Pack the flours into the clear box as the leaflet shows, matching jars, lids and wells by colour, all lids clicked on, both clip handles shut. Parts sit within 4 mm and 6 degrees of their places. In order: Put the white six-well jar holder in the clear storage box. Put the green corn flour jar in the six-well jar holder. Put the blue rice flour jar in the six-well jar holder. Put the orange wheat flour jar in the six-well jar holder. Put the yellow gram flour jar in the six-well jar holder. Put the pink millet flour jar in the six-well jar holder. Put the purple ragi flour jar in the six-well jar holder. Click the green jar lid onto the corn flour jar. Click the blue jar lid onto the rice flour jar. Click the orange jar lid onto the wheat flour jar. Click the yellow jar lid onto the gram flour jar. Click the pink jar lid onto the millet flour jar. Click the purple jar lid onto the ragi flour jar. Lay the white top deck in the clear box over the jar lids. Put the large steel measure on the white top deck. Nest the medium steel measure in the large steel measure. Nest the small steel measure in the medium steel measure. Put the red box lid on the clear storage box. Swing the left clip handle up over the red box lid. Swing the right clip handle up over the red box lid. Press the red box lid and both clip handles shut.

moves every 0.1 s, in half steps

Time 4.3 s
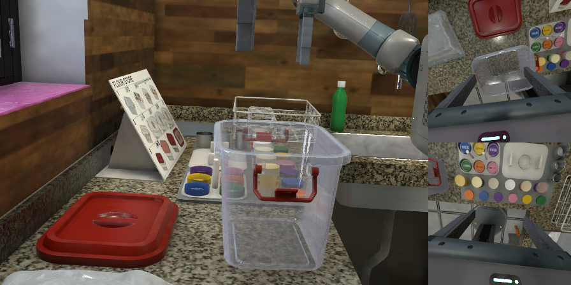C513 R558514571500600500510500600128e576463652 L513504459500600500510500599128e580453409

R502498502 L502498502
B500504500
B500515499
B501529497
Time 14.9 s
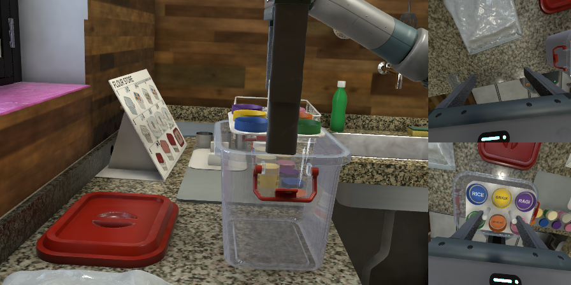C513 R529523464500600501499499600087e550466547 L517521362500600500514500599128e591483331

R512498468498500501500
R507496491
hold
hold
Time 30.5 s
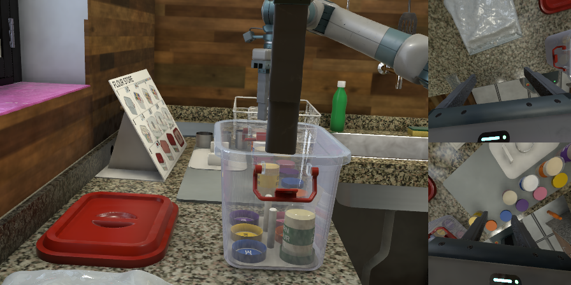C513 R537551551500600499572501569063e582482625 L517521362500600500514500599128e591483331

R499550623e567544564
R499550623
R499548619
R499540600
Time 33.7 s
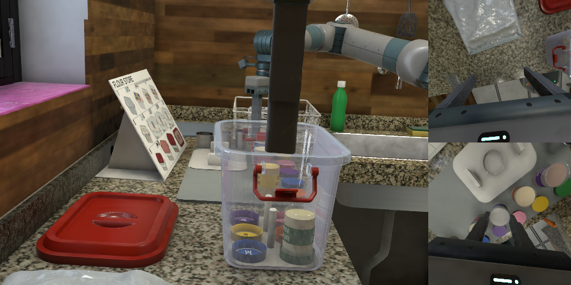C513 R536567583500600500573500568053e599496640 L517521362500600500514500599128e591483331

R499380492
R497372473e486440477
R496380453500498500500e471434466
R494402422e451434451
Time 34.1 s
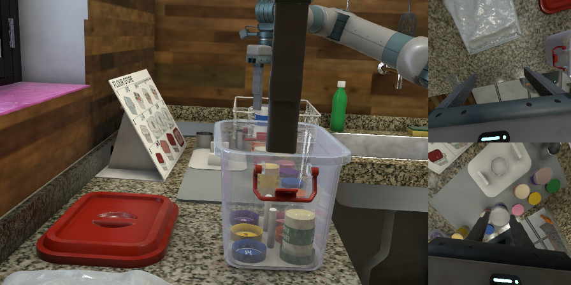C513 R536545577500600500573500568053e598486637 L517521362500600500514500599128e591483331

R490424398e435440440
R488440381e424444429
R486446376500498500500e424446423
R488448375e429446417
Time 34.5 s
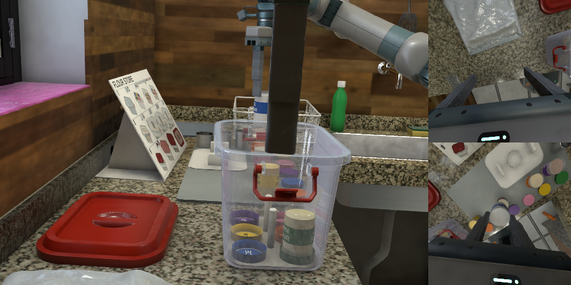C513 R533535556500600500572499569053e586475625 L517521362500600500514500599128e591483331

R488446375e431448412
R489446377e436450408
R487448377e441452404
R487448377498498501500e445454398
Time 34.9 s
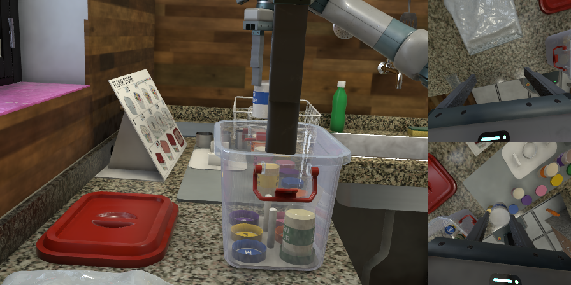C513 R530525534501600500572499569053e574466609 L517521362500600500514500599128e591483331

R486450376e449458395
R487458373e451464390
R487468371e452470386
R486480369499498503500e455478382
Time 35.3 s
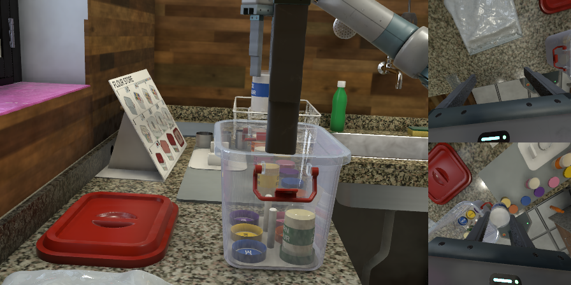C513 R527518510501600500571499570053e565458589 L517521362500600500514500599128e591483331

R486488369e456486380
R488494369e461492376
R488496369e464496373
R487498367e469500369
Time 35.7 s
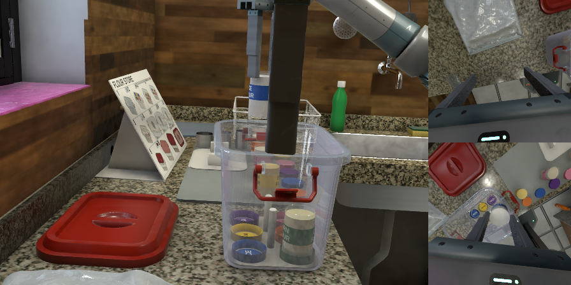C513 R524518486500600500571499570053e558456567 L517521362500600500514500599128e591483331

R485498367498498501500e477504366
R485498367
R486498369
R486496369499498503500
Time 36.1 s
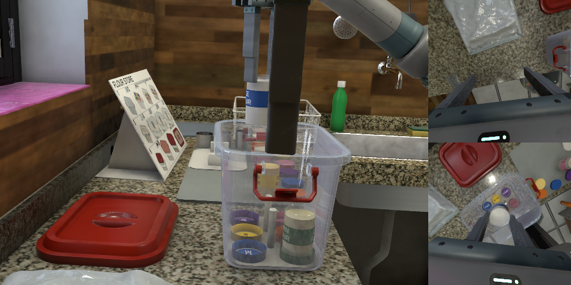C513 R521518462501600500570499571053e555457543 L517521362500600500514500599128e591483331

R487498373
R490498393
R493498420
R495498455
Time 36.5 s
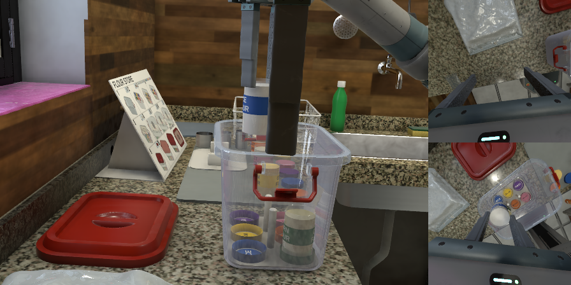C513 R519518443500600500570500572053e556460522 L517521362500600500514500599128e591483331

hold
hold
hold
hold
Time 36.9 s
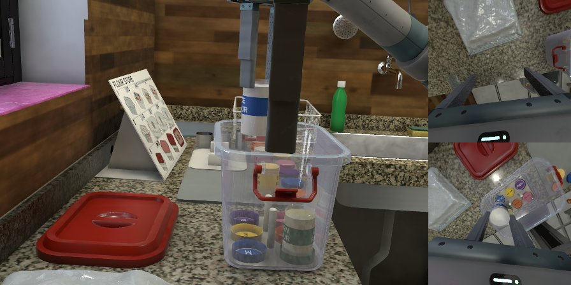C513 R519518442500600500570500572053e556461519 L517521362500600500514500599128e591483331

R504520501
R504546501
R503580503e479532505
R502600506e475540507
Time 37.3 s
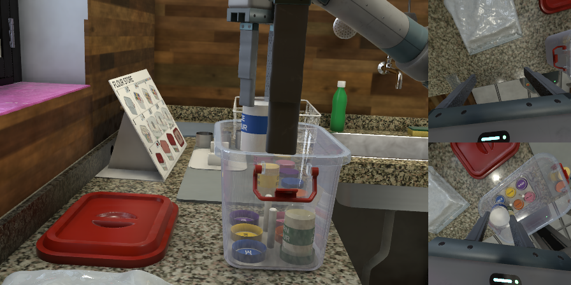C513 R519528442500600500570500572053e554464520 L517521362500600500514500599128e591483331

R501612504
R503616503500500500500
R505616502
R503616503
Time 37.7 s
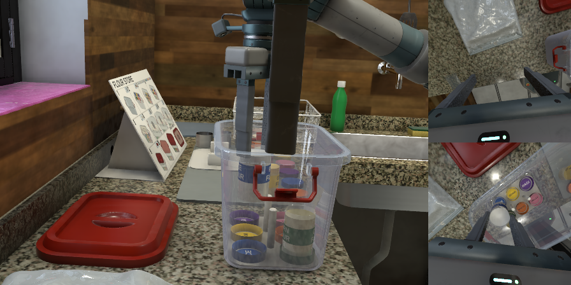C513 R519549442500600500570500572053e549473522 L517521362500600500514500599128e591483331

R503608503
R503596501
R503574501
R503552501e493528492
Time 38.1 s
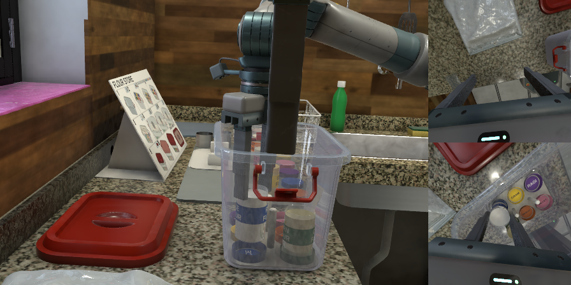C513 R519566442500600500570500572053e546482522 L517521362500600500514500599128e591483331

R503536503
R503528503
R503528501
R503526501
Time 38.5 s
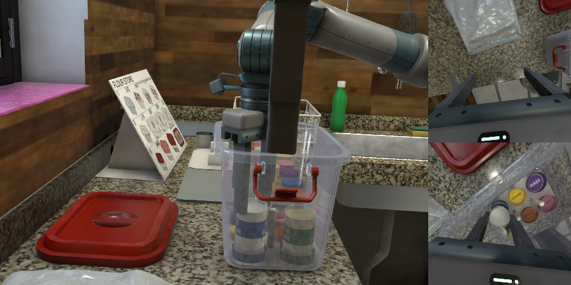C513 R519572442500600500570500572053e545485522 L517521362500600500514500599128e591483331

R503516501
hold
R503498501
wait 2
R501498502500500500510
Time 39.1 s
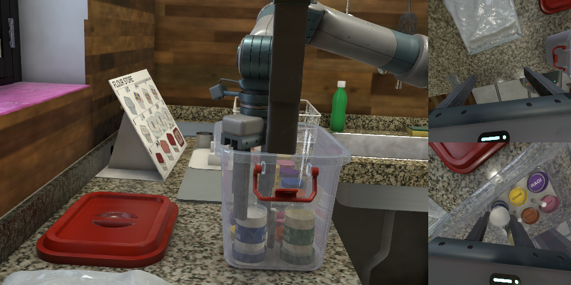C513 R519573442500600500570500572053e545486522 L517521362500600500514500599128e591483331

hold
hold
hold
R503484501
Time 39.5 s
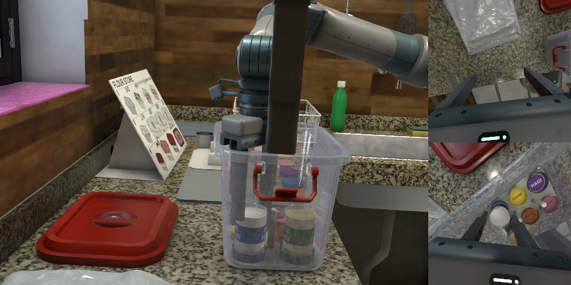C513 R519573442500600500570500572063e545487521 L517521362500600500514500599128e591483331

R503458501
R503422501
R503394501
R503376503
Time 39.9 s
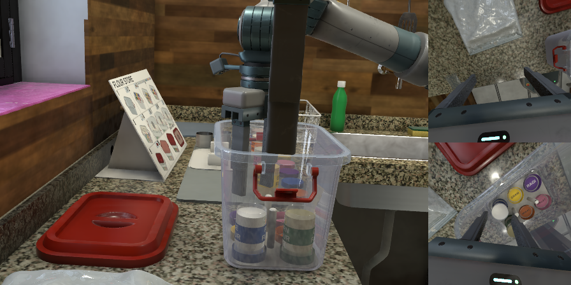C513 R519562442500600500570500572063e546481522 L517521362500600500514500599128e591483331

R504368505
R505376521e523438511
R509392550
R512422583
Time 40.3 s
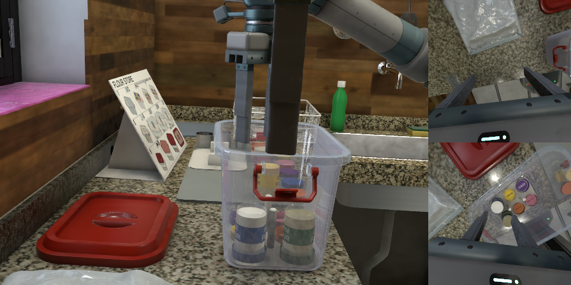C513 R519539447500600500570500572063e550469525 L517521362500600500514500599128e591483331

R515454609
R514482626
R516494632500502500500e505484623
R518498631e511488623
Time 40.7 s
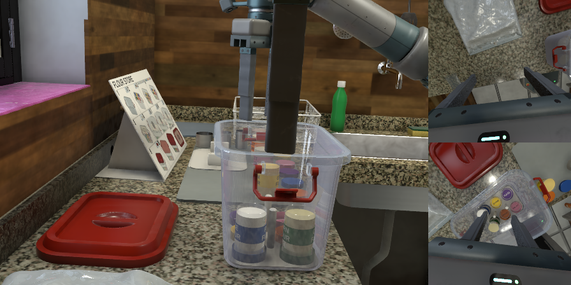C513 R521535466499600500570501571063e551464547 L517521362500600500514500599128e591483331

R518500631e515494622
R519500633e518500619
R517498634e524502617
R517498634501502497500e529506615
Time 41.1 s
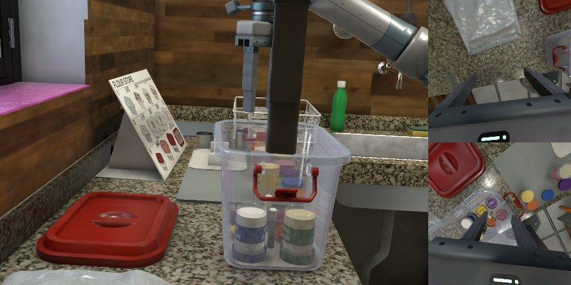C513 R524535492499600499570501571063e555462570 L517521362500600500514500599128e591483331

R516500632e535510613
R518506631e539516611
R518514631e542520608
R518522629
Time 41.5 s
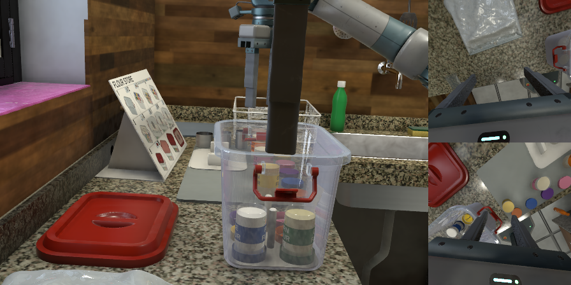C513 R527537516500600499571501570063e562464591 L517521362500600500514500599128e591483331

R517530628502502499500
R516534626
R516536626e553542596
R516538626e559538592
